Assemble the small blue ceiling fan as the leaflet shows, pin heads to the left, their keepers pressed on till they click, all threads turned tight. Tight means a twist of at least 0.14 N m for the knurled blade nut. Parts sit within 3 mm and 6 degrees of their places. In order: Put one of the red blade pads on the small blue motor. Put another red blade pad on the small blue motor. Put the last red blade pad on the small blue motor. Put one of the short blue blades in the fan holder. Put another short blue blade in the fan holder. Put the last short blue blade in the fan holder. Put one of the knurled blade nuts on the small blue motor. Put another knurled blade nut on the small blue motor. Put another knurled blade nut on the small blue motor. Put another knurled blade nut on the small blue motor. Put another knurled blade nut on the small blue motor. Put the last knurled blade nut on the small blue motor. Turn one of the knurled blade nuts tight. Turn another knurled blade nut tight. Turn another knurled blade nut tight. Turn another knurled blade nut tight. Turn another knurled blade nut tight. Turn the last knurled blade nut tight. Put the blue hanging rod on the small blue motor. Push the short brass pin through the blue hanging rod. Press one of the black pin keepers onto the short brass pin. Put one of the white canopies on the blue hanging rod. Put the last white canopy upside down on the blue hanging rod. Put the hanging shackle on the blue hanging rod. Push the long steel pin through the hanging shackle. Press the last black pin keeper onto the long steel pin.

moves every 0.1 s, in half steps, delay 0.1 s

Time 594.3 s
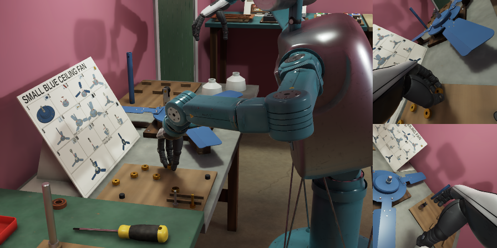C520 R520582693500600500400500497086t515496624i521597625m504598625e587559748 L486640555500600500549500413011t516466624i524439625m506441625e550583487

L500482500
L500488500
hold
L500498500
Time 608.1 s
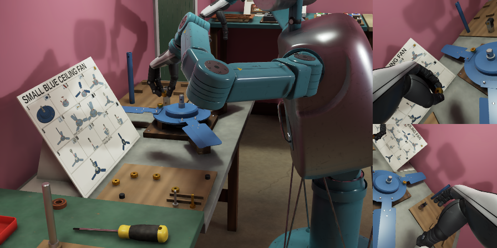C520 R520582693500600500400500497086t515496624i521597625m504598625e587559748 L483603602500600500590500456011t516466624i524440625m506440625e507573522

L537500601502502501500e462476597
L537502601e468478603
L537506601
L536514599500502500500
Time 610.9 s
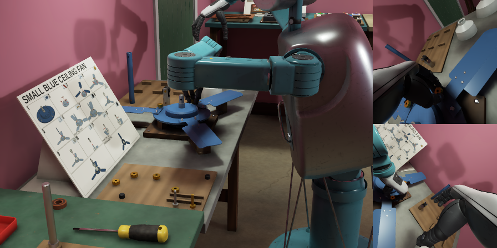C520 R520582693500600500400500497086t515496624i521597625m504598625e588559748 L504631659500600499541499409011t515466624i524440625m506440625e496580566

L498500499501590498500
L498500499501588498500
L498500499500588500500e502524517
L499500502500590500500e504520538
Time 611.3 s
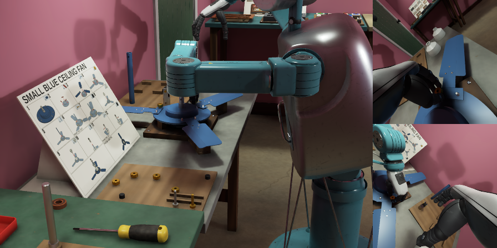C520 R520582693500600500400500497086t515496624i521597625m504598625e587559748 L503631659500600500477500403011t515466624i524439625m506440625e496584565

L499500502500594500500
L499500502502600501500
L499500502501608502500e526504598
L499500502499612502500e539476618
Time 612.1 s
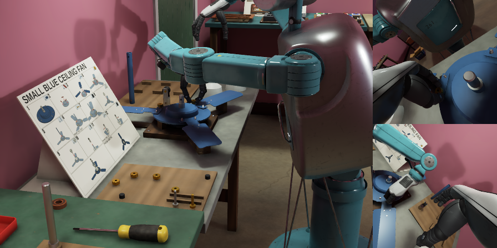C520 R520582693500600500400500497086t515496624i521597625m504598625e587559748 L503630660501600501400501499011t516466624i524440625m506441625e508585601

hold
hold
L500500500498500501500t500494498i499503499m500502499
Lt501500500i500499500m500500499
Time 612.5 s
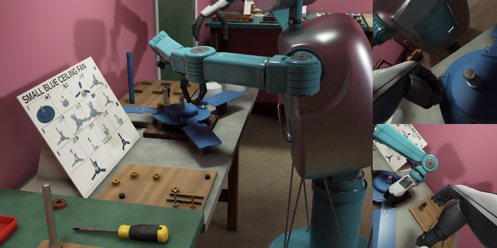C520 R520582693500600500400500497086t515496624i521597625m504598625e587559748 L503631660500600500400500500012t515467624i524440625m506441625e509584601

Lt501501500m500499500
Lt500501500i500498500m500498500
Lt500502500i500498500m500498500
Lt500502500i500497500m500497500
Lt500506500i500494500m500492500
Lt500505500i500496500m500494500
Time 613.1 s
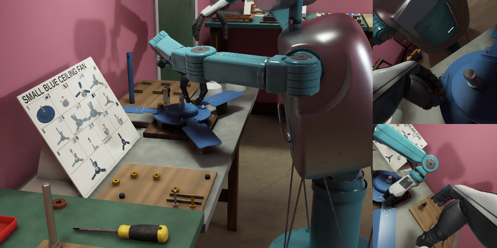C520 R520582693500600500400500497086t515496624i521597625m504598625e587559748 L503630660500600500400500500019t515470624i524436625m506437625e509584602

Li500497500
hold
L500488500e500484500
L500466500e502468501
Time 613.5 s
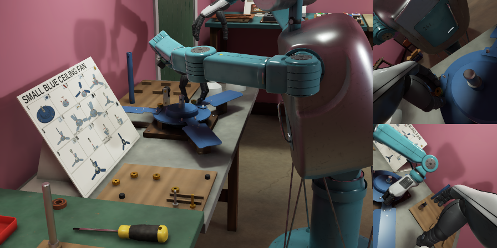C520 R520582693500600500400500497086t515496624i521597625m504598625e587559748 L503630660500600500400500500028t515474624i524432625m506432625e509583602

L498442493500496500500e495460488
L495428480500488500500e481460464
L486436453500474500500e458468418
L479458422500458500500e442482369
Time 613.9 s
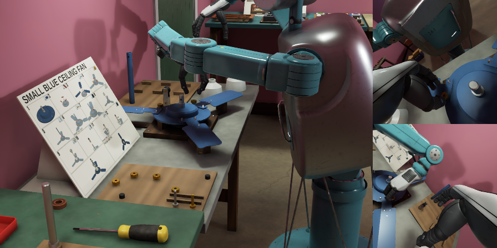C520 R520582693500600500400500497086t515496624i521597625m504598625e588559748 L502616655499600500400499490028t515474624i524432625m506432625e505575593

L477476401501444498500e443500340
L475484392501438498500
L474490388501438498500
L474494388501438498500
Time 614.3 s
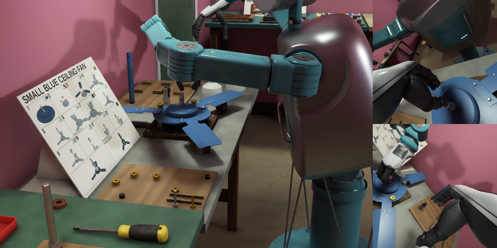C520 R520582693500600500400500497086t515496624i521597625m504598625e587560748 L497613636499600500411499454028t515474624i524432625m506432625e496575558

L474498388501436498500e523498345
L474500389501436498500
L474500389501438498500
L474502389499438498500
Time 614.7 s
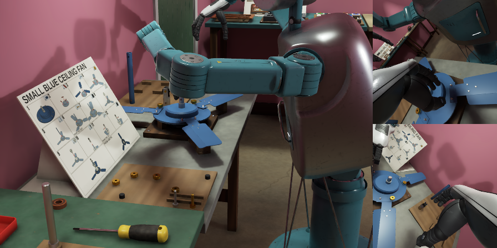C520 R521582693500600500400500497086t515496624i521597625m504598625e588559748 L492612612499600500442500419028t515474624i524432625m506432625e504576527

L474500389498438499500e570500384
L474498388500438500500e577500396
L474502389500438500500e582504408
L474510389500438500500
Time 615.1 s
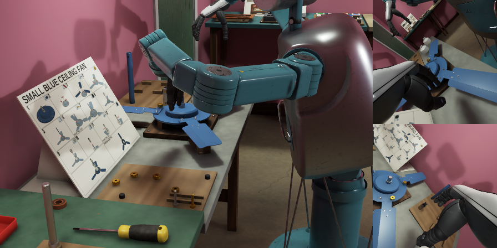C520 R520582693500600500400500497086t515496624i521597625m504598625e588559748 L487612588500600500484500401028t515474624i524432625m506432625e521576504

L475520392500440500500
L474534396498440499500
L475548400498444499500
L477558407500448500500
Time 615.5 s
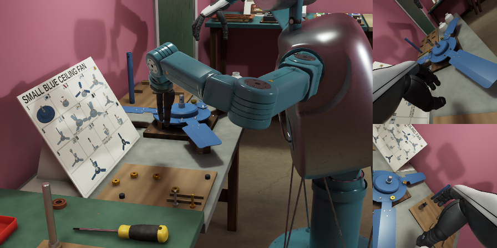C520 R520582693500600500400500497086t515496624i521597625m504598625e588559748 L481618566500600500529500404028t515474624i524432625m506432625e539580492

L481564414500452500500
L481564423498456499500
L485558438498464499500
L491546463499478502500
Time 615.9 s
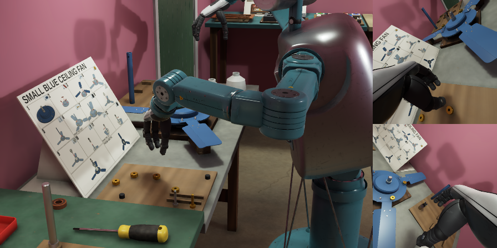C520 R520582693500600500400500497086t515496624i521597625m504598625e588559748 L478631548501600500560500420028t515474624i524432625m506432625e550583487

L496532482499490502500
hold
L499504498
L500500500
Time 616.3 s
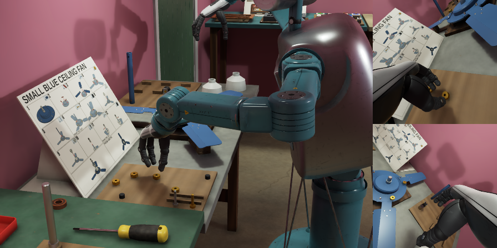C520 R520582693500600500400500497086t515496624i521597625m504598625e587559748 L477637544500600500566500425028t515474624i524432625m506432625e551583487

hold
L500508500
L500524500
L502534501
L502534501
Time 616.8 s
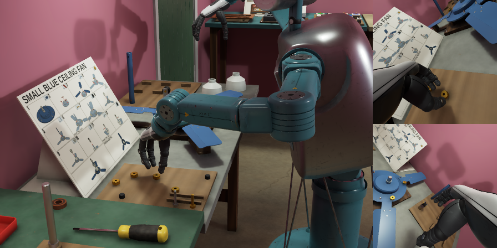C520 R520582693500600500400500497086t515496624i521597625m504598625e587559748 L477640544500600500566500424028t515474624i524432625m506432625e551583487

L500524500
L500512500
hold
hold
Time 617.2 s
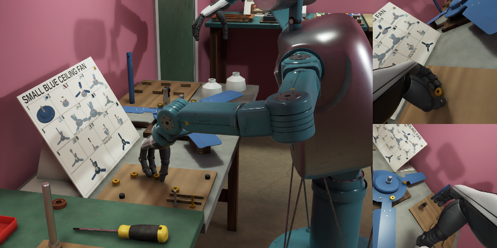C520 R520582693500600500400500497086t515496624i521597625m504598625e587559748 L477644544500600500565500424028t515474624i524432625m506432625e551584487

Lt500498500i500501500m500502500
Lt500496500i500504500m500505500
L500500500t500496500
Lt500496500i500504500m500505500
Lt500496500i500504500m500505500
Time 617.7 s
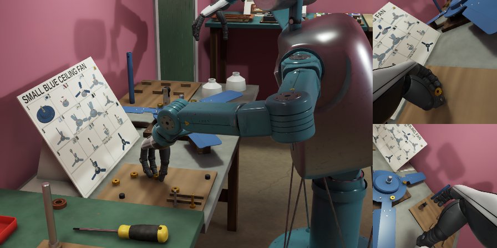C520 R520582693500600500400500497086t515496624i521597625m504598625e587559748 L477644544500600500565500424019t515470624i524436625m506437625e551584487

Li500504500m500505500
Lt500496500i500504500m500505500
Lt500501500i500502500m500500499
Lt500496499m500502499
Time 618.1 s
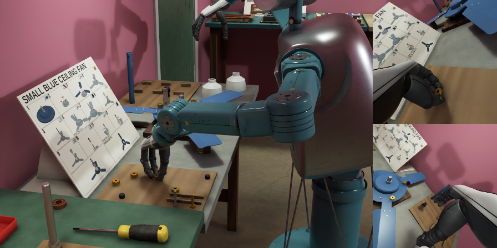C520 R520582693500600500400500497086t515496624i521597625m504598625e587559748 L477644544500600500566500424014t515469625i524439625m506440626e551584487

Lt500490497i499503499m500504498
Lt501486496i499505498m500506498
L500498500
L500496500i499506498m500507498
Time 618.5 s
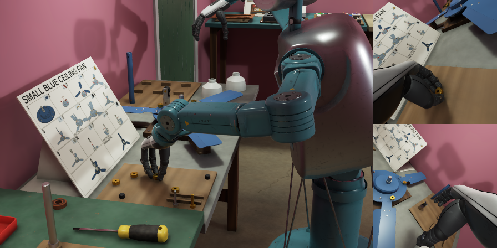C520 R520582693500600500400500497086t515496624i521597625m504598625e587559748 L477644544500600500565500424012t516467624i524439625m507441625e551584487

L500490500
L500484500
L500480500m499506497
L500480500
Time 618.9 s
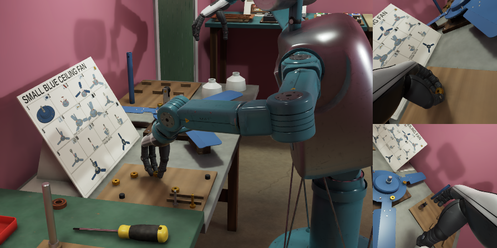C520 R520582693500600500400500497086t515496624i521597625m504598625e587559748 L477641544500600500565500424012t516467624i524439625m507441626e551583487

L500482500
L500484500
hold
hold
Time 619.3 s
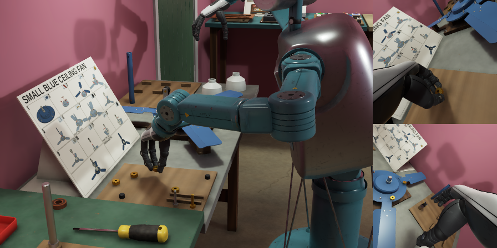C520 R520582693500600500400500497086t515496624i521597625m504598625e587559748 L477638544500600500565500424012t516467624i524439625m506442625e551583487

hold
L503482511
L508460525
L514438541
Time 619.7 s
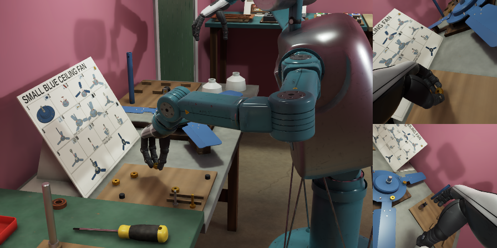C520 R520582693500600500400500497086t515496624i521597625m504598625e587559748 L478634547500600500566500424012t516467624i524439625m506442625e551583487

L517424552501498498500
L519416559
L520414563500498500500
L523420570
